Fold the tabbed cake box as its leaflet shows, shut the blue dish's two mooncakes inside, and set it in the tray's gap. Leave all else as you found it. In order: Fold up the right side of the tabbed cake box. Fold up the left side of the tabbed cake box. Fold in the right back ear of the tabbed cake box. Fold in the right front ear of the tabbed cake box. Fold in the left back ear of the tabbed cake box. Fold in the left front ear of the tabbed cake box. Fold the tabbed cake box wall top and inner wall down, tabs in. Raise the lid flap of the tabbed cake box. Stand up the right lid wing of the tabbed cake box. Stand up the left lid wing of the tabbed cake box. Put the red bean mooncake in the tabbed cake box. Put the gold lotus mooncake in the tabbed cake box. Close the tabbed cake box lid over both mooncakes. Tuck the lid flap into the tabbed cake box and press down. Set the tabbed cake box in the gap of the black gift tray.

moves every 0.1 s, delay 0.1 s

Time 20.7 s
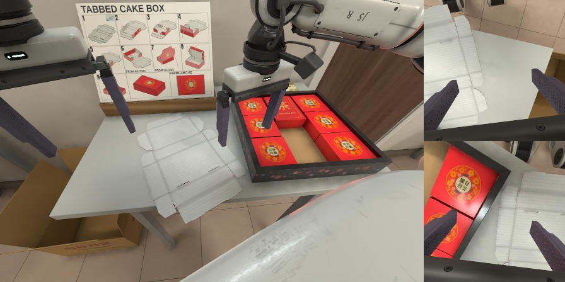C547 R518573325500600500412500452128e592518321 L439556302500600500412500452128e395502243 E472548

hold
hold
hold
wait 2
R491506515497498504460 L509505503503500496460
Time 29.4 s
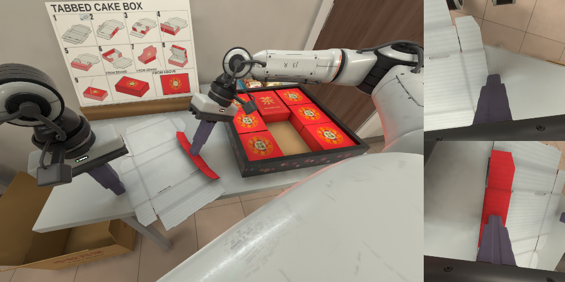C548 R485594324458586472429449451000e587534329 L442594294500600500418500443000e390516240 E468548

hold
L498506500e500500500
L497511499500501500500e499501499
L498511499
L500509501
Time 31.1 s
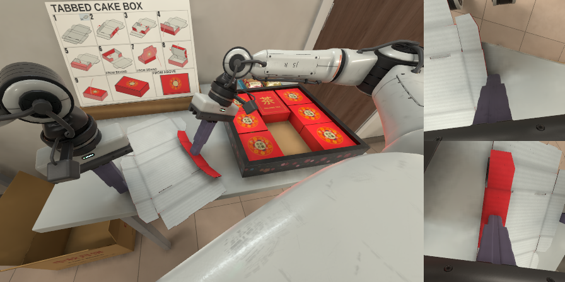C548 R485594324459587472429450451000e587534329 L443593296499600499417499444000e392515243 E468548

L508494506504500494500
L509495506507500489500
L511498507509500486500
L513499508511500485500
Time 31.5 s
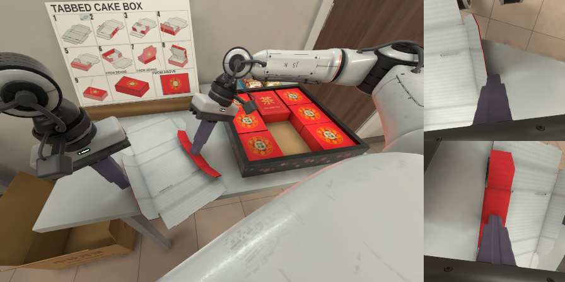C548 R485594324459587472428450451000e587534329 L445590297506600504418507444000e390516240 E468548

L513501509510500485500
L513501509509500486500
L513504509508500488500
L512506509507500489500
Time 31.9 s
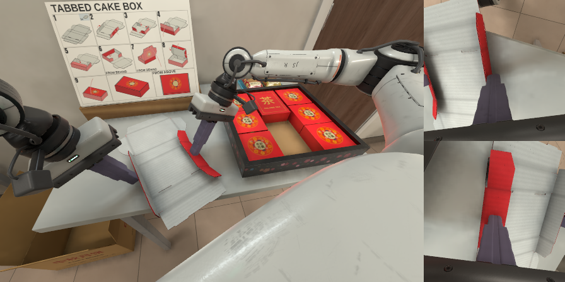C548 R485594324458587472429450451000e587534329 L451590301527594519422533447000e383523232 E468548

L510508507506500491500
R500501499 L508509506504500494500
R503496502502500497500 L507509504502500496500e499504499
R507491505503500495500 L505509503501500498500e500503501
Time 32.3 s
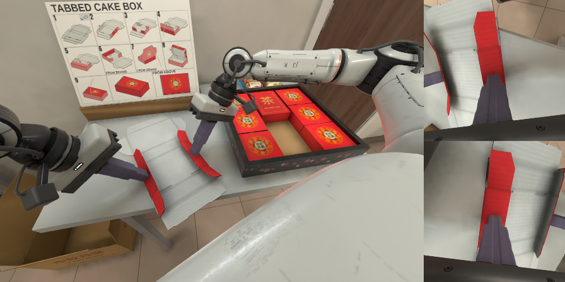C548 R485594324458587472429450451000e587534329 L455593304539588527427548451000e380529228 E468548

R511490508505500493500 L502506501
R514491510506500491500 L501505501500500500500
R516488510506500490500
R512485513506500491510
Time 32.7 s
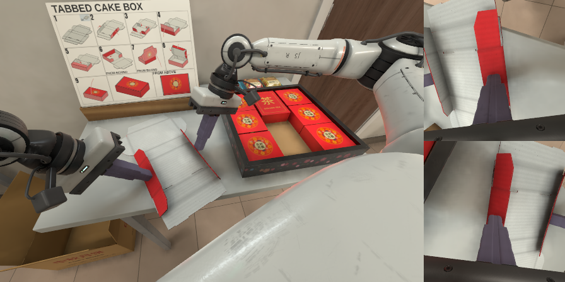C548 R490591327468592478424461448000e585531329 L457594305542586529429551451000e380530228 E468548

R499488521505500493509
R486494530504500494510e470489510
R479499535504500494500e463491511
R480502534504500495500e464494509
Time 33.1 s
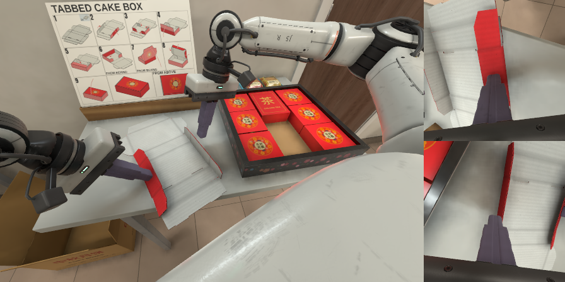C548 R490585336479597485420474446000e578526332 L457594305542586529429551452000e380531228 E468548

R484515528504500495500
R489525521504500496500
R495519511502500498500
R499507504
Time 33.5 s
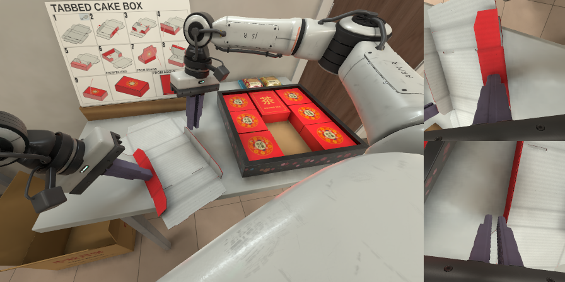C548 R483591348487599490419483444010e564526335 L457594305542586529429551452000e380530228 E468548

hold
hold
R500500500
hold
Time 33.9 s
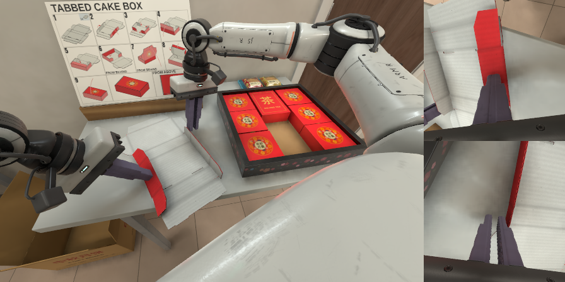C548 R482593349487599491419484444010e564526335 L457594305542586529429551452000e380531228 E468548

hold
R501507501500500500520
R501514501500501499524
R495511497501501498500
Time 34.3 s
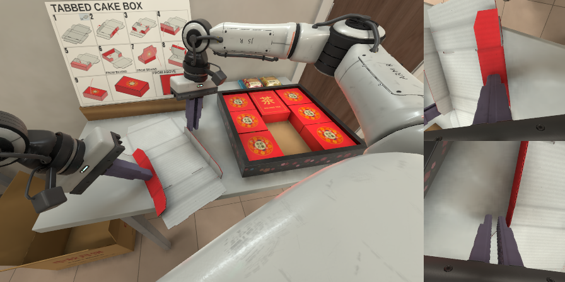C548 R483593350487599491418484444010e564527335 L457594305542586529429551452000e380531228 E468548

R488504492502500497530
R489500488503500496500
R493500485503500496500
R499500482502500497500
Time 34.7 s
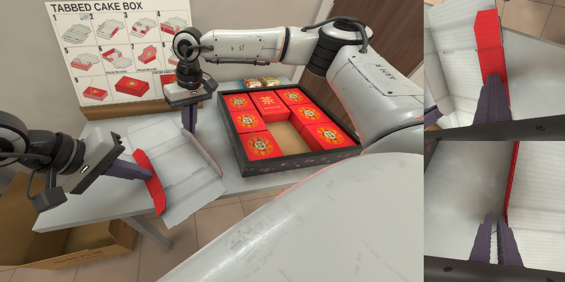C548 R479596347491599494417489445010e559527336 L457594305542586529429551452000e380531228 E468548

R505500481502500497525
R509500480502500496500
R512501479502500496490
R512500481502500497500e504494499
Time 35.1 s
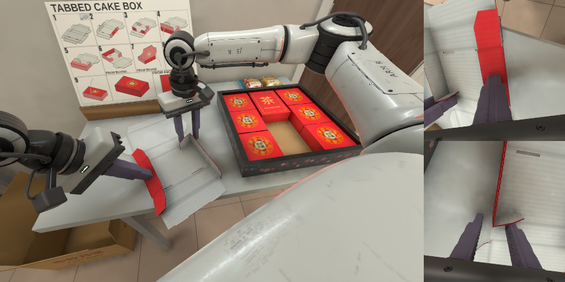C548 R481596338497600498417496444038e558525336 L457594305542586529429551452000e380531228 E468548

R509500484501500498477e504494499
R506500491
R504501497
R502501499
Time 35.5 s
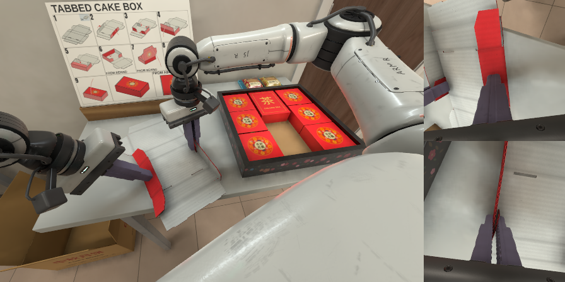C548 R485596332500600501417500445007e560523335 L457594305542586529429551452000e380531228 E468548

hold
hold
R500501500499499499540
R500501500499499499540
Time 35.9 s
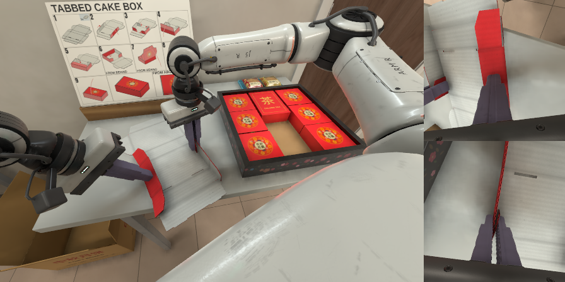C548 R485596332499600501416500445007e561523335 L457594305542586529429551452000e380531228 E468548

R500501499499499500540
R500501499499499500540
R500500501500499500529
R500500501
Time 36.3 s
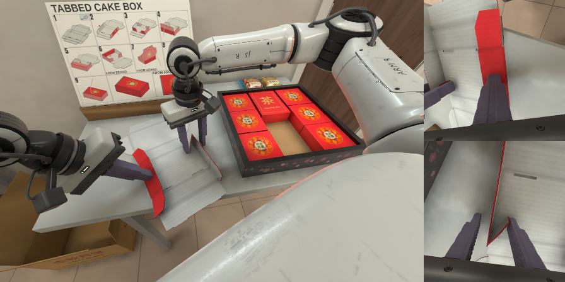C548 R485597332500600500417500444047e560524335 L457594305542586529429551452000e380531228 E468548

hold
hold
R499500498
R497500488
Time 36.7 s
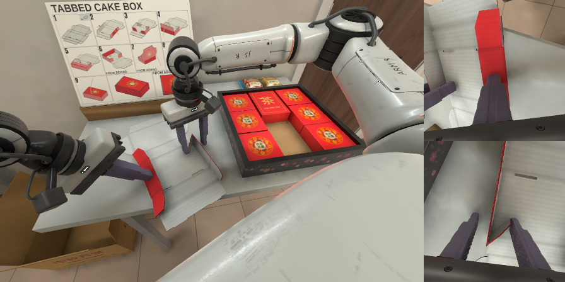C548 R485596332500600500417500444055e560524335 L457594305542586529429551452000e380531228 E468548

R495498479
R495492483
R498485491500500499460
R501477497499500500460
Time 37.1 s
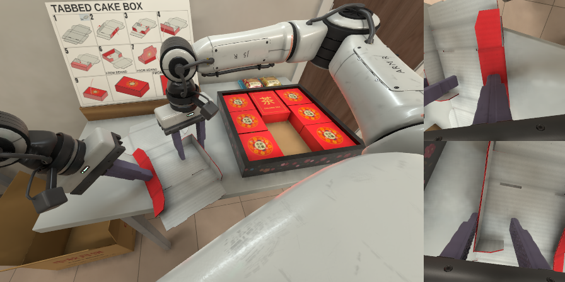C548 R484594325500600500417500444055e558522335 L457594305542586529429551452000e380531228 E468548

R502473498499500500460
R505476498
R508481496500500500468
R519490492499500502500
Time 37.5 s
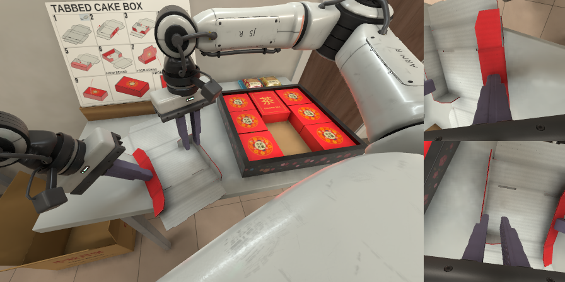C548 R485583324500600500417500444012e559518334 L457594305542586529429551452000e380531228 E468548

R529498488498500503500e536500494
R534500486497500504500
R534501486497500504500
R532506486496500504500
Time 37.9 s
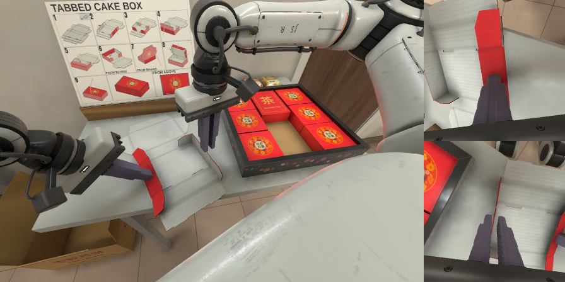C548 R498581318494600497417494444011e574518332 L457594305542586529429551452000e380531228 E468548

R528513487496500503500
R519523490497500503500
R508531493497500503520
R502528497498500502500
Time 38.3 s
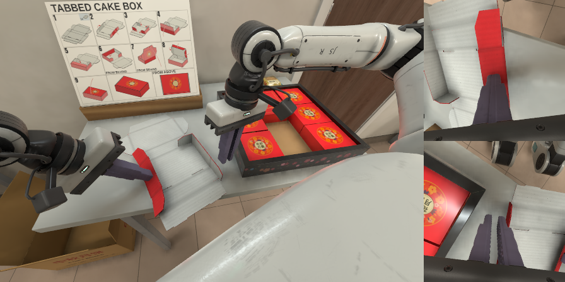C548 R508589313488599493418486445011e590525326 L457594305542586529429551452000e380531228 E468548

R498520498499500500524
R492510495501500498500
R487503493502500497530
R485500495503500496500e471489512
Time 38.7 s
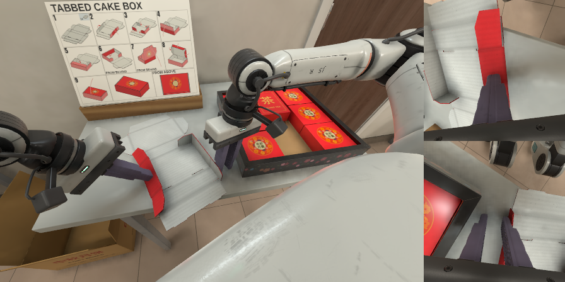C548 R506596311489599492418487445036e589528327 L457594305542586529429551452000e380531228 E468548

R483500499503500497500e472491511
R483500506502500497500e474495509
R484500512502500496500e475495508
R484500517503500496500
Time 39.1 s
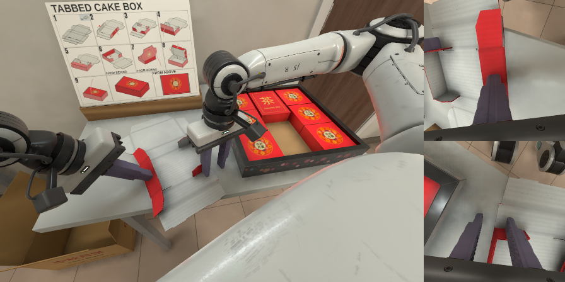C548 R499597312495600496417493444041e577525332 L457594305542586529429551452000e380531228 E468548

R484500519503500497490
R486500518502500498500
R489500515501500498468
R495500510501500499500
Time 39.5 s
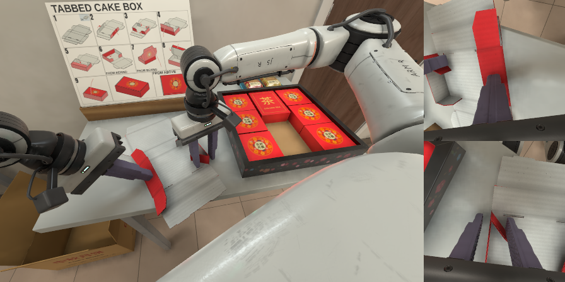C548 R493597319500600499417499444041e567524334 L457595305542586529429551452000e380531228 E468548

R500500505
hold
R500500500500500501497
hold
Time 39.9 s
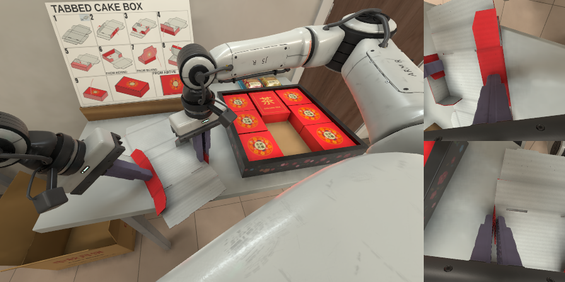C548 R492597321500600500417500444007e566524335 L457595305542586529429551451000e380531228 E468548

hold
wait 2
R500500501501501500540
R500500501501501500540
R500500501500501500540
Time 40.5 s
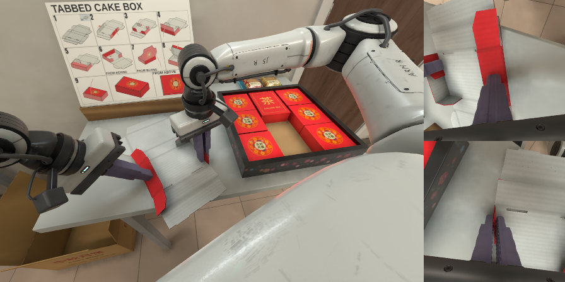C548 R492597321500600500418500443008e566524334 L457595305542586529429551452000e380531228 E468548

R500501500500501500535
hold
hold
R500500500
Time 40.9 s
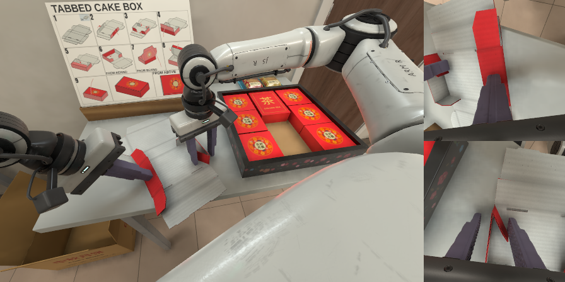C548 R492597321500600500417500444047e566524334 L457595305542586529429551452000e380531228 E468548

hold
R493499501
R482499503
R479496503
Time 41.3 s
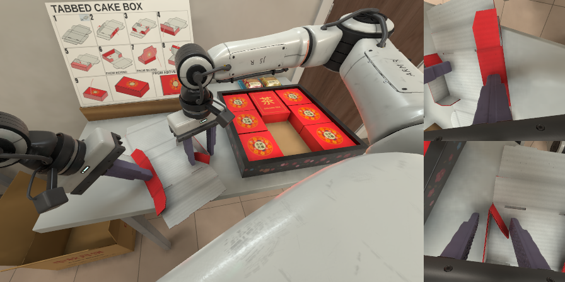C548 R490596322500600500417500444054e565524335 L457595305542586529429551452000e380531228 E468548

R487489502
R495481502500500501460
R497474503500500501460
R499473504500500500460e500485497 L498500497498500502500
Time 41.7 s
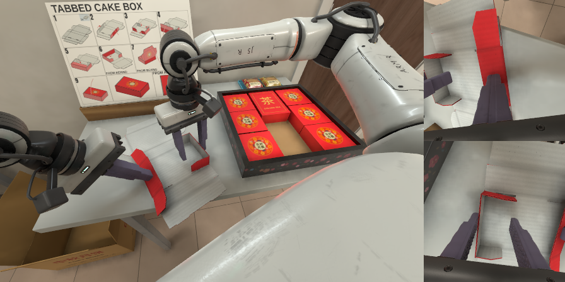C548 R485590323500600500417500444054e559522335 L457595305542586529429551452000e380531228 E468548

R500478506 L495494496496501504500
R498486506500500500460 L490490493495501507500
R493494502 L486490491494500509500
R494499501498500503500 L485490490494500509500
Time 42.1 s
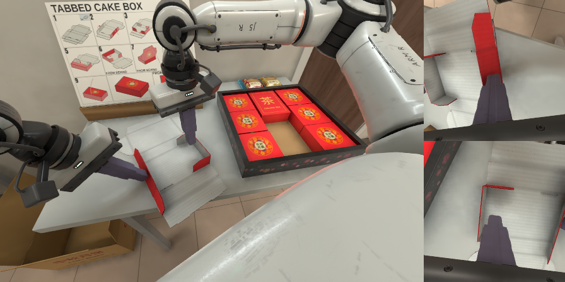C548 R484582325500600500417500444000e559517334 L454592303535590524425543450000e381527229 E468548

R500501504494500509500 L485486490494500509500
R499504503490500514500 L483486500494500509510
R490506496490500515500 L479491518495500507509
R483509492490500515500 L476497529496500506510
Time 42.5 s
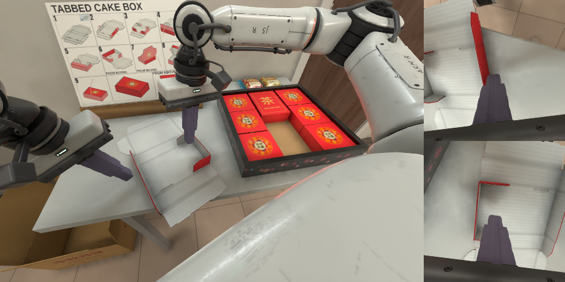C548 R482583326485598489419481445000e566521334 L446586302523596516420528446000e383521231 E468548

R484513492490500515500 L475500532496500505500
R489517494490500515500 L478508528497500505500e515498521
R494520496489500515500 L482521521497500505500e513504519
R498520498492500512500 L489522514498500504500
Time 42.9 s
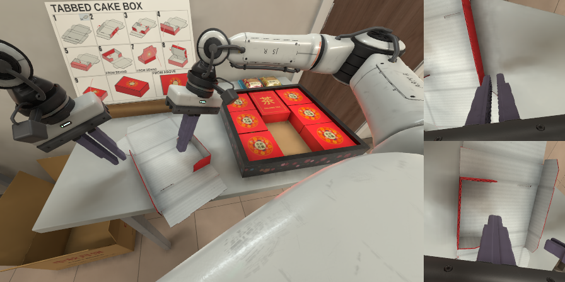C548 R476589322463590475426455450000e574531333 L436588314516598510419519445010e389519240 E468548

R499518500497501506500 L495512506
R500515500 L498503501
R500514499500500500500 L500500499501500501500
R500511500
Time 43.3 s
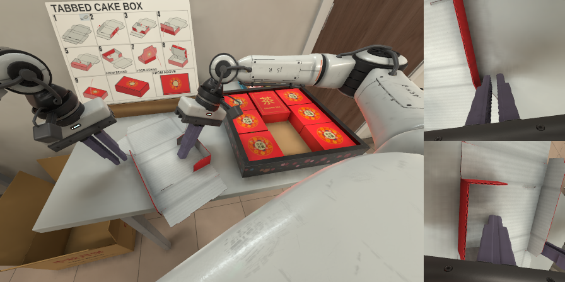C548 R476596322456585470430447453000e580537331 L434593317513599509418516445010e391522244 E468548

R501509500
hold
hold
hold
L500508502500498500520
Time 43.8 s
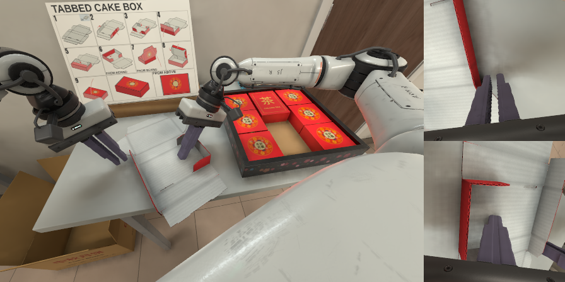C548 R476597322455584470430446453000e580538331 L434593317513599509418516445010e391522244 E468548

L502514503499497500524
L508511506498499501500
L513503510498500503530
L515501507498500504500
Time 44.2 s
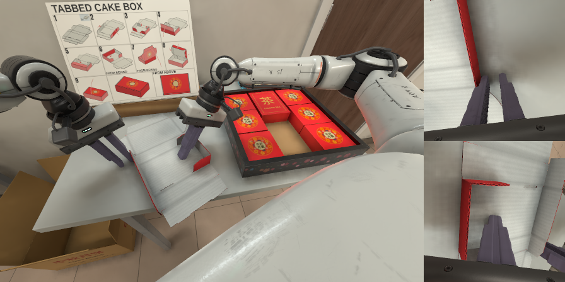C548 R476597322455584470430446453000e581538331 L437597319511599507419514443028e393523247 E468548

L516500502498500504500
L516500496498500504500
L516500490497500503500
L515501484497500503500
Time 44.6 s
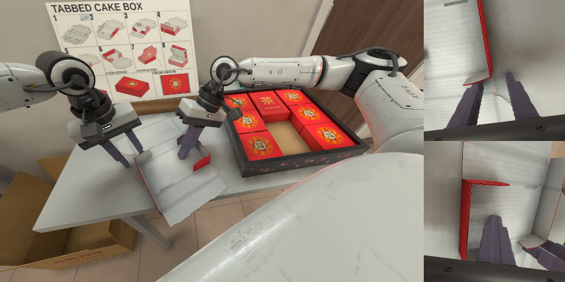C548 R476597322455584470430446453000e580538331 L444597318505600504418506443040e399521252 E468548

L515501482497500503490
L515500483498500503500
L513500486498500502467
L505500491
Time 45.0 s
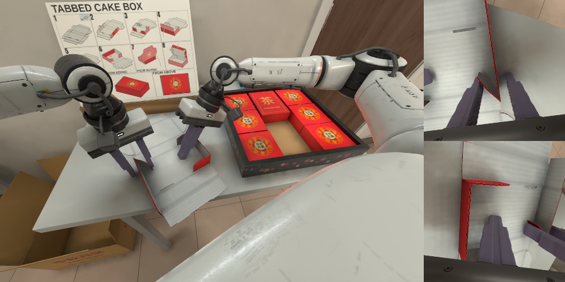C548 R476597322455584470430446453000e580538331 L450597311500600501418501442030e401519254 E468548

L499501496
hold
hold
L500500501500500500500
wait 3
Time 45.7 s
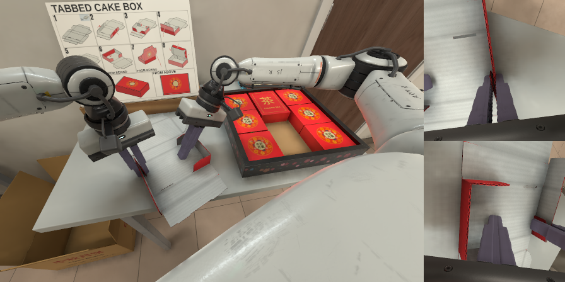C548 R476597322455584470430446453000e580538331 L450597309500600500419500442007e401519253 E468548

L500500500500500500540
L500500500500500500540
L500500500500501500540
L500500501500501500539
L499501501
hold
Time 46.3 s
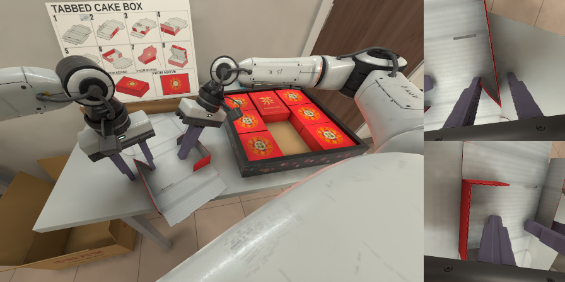C548 R476597322455584470430446453000e580538331 L451596309500600501418500442047e401519253 E468548

hold
hold
L504500500
L516500498
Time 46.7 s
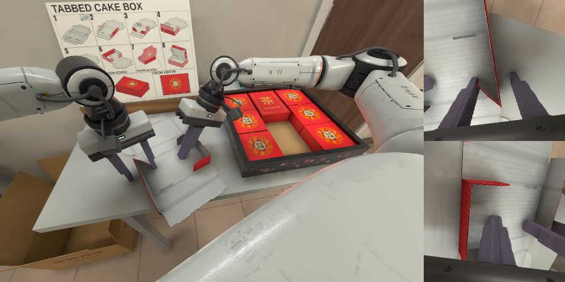C548 R476597322455584470430446453000e580538331 L450597309500600501418500442054e401519253 E468548

L522497497
L515490498
L506483498499500500460
L503476498499500499460
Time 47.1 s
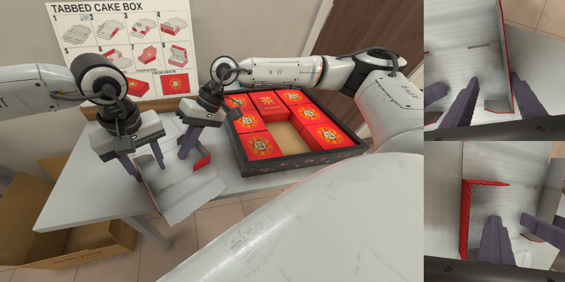C548 R476597322455584470430446453000e580538331 L457594308499600501418500442054e404517255 E468548

L502474497500500499460
L500477495
L500484488
L500493477501500498477
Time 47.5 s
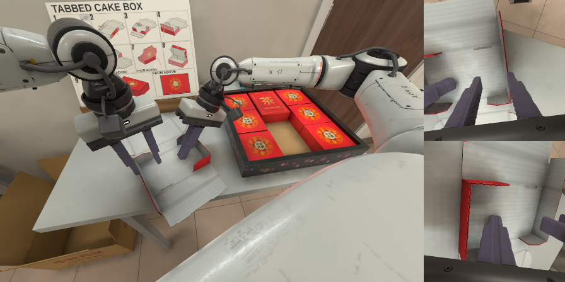C548 R476597322455584470430446453000e580538331 L458584306500600500418500442033e404512254 E468548

L501499467502500496500
L501501463503500496500e477496475
L501502464503500496500
L502507466502500495500
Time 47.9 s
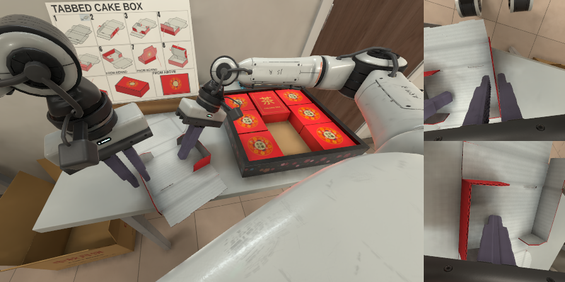C548 R476597322455584470430446453000e581538331 L459582293504600504418506442014e396510245 E468548

L502516472501500495500
L503527484502500496500
L503531494502500497520
L503526499
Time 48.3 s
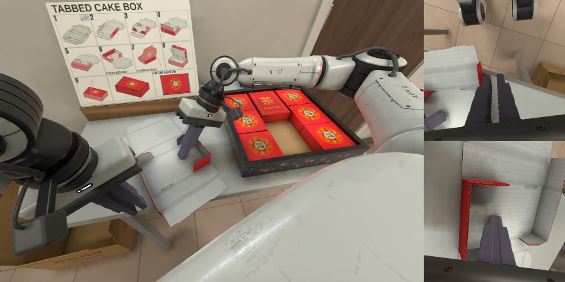C548 R476597322455584470430446453000e580538332 L460589281511599509419514443010e388514237 E468548

L504517503499500500524
L509508507498500502500
L512503511498500503518e518494521
L510500514498500503500
